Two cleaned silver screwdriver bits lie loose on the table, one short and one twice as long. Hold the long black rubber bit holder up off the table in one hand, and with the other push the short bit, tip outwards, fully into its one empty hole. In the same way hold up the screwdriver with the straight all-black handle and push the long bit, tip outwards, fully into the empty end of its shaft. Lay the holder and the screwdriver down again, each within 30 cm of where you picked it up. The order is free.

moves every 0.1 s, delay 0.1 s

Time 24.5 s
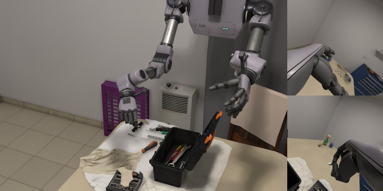C529 R492723578515589456498456410000t515538608i521549610m505544567r488541560l473539555e525697690 L566658528408531477474496597096t515518620i527389621m505388622r483388619l459394601e620684633

B501490506
B502485508
B502480510
B503476513
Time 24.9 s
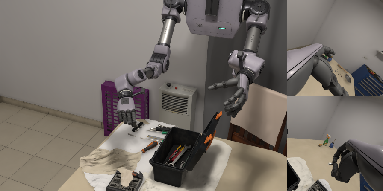C529 R489723577516589457500456410000t515538608i521549610m505544567r488541560l473539555e520697690 L565658529408531475472496596096t515518620i527389621m505388622r483388619l459394601e616684635

B504472515
B505468517
B505464519
B505460522
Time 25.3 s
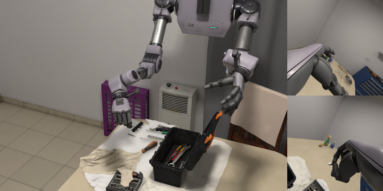C529 R484723576518589458505456410000t515538608i521549610m505544567r488541560l473539555e509697689 L562658531410531470467496594096t515518620i527389621m505388622r483388619l459394601e608684640

B506456524
B507453525
B507449527
B508447528
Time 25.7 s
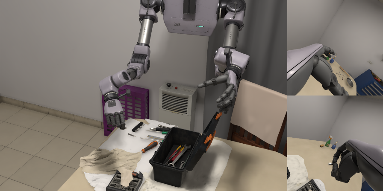C529 R476723573521589459512456411000t515538608i521549610m505544567r488541560l473539555e492697688 L557658534412531463460496592096t515518620i527389621m505388622r483388619l459394601e594684646

B508444530
B509441532
B509439533
B510436534
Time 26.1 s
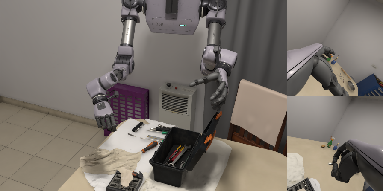C529 R467723568525589461520456412000t515538608i521549610m505544567r488541560l473539555e471697684 L551658537416531455452496587096t515518620i527389621m505388622r483388619l459394601e577684652

B510433536
B511430537
B511429538
B511428539
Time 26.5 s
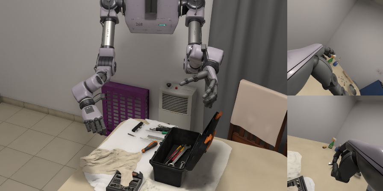C529 R456723561529589464530456415000t515538608i521549610m505544567r488541560l473539555e448697677 L543658540422531446442496581096t515518620i527389621m505388622r483388619l459394601e557684658

B511428539
B511427539
B512426540
B512426540
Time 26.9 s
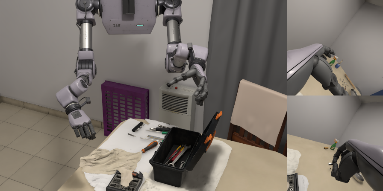C529 R445723553533589468540456419000t515538608i521549610m505544567r488541560l473539555e424697667 L535658543429531437433496574096t515518620i527389621m505388622r483388619l459394601e534684661

B512425540
B511425540
B511426539
B512426540
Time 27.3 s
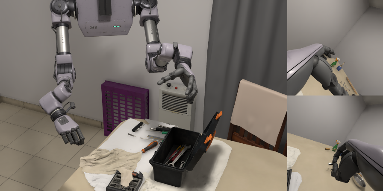C529 R436723544537589472549456425000t515538608i521549610m505544567r488541560l473539555e400697654 L526658544437531429424496565096t515518620i527389621m505388622r483388619l459394601e511684661

B512427540
B511430538
B510431537
B510434535
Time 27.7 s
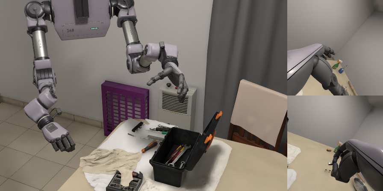C529 R428723533540589477558456431000t515538608i521549610m505544567r488541560l473539555e380697639 L517658544446531422417496556096t515518620i527389621m505388622r483388619l459394601e489684659

B510435534
B510436535
B509439533
B508442531
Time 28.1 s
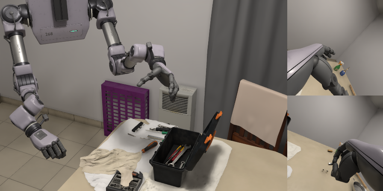C529 R422723523542589481565456437000t515538608i521549610m505544567r488541560l473539555e363697623 L510658543454531417412496547096t515518620i527389621m505388622r483388619l459394601e469684654

B508446529
B508449528
B507450527
B506455524
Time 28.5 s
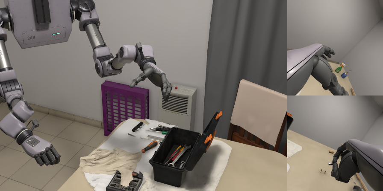C529 R418723514543589485570456443000t515538608i521549610m505544567r488541560l473539555e351697609 L504658542462531413408496539096t515518620i527389621m505388622r483388619l459394601e454684649

B506457522
B505461521
B505465519
B504470516
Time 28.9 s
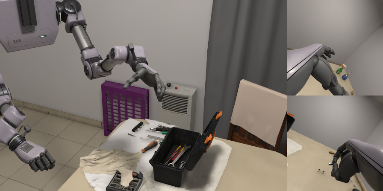C529 R415723508544589488573456448000t515538608i521549610m505544567r488541560l473539555e342697598 L499658541467531411406496533096t515518620i527389621m505388622r483388619l459394601e442684645

B503474514
B503478512
B502483509
B502487507
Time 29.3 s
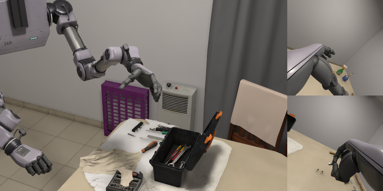C529 R414723504545589489575456451000t515538608i521549610m505544567r488541560l473539555e337697591 L496658540471531410405496530096t515518620i527389621m505388622r483388619l459394601e436684642

B501491505
B501495502
hold
hold
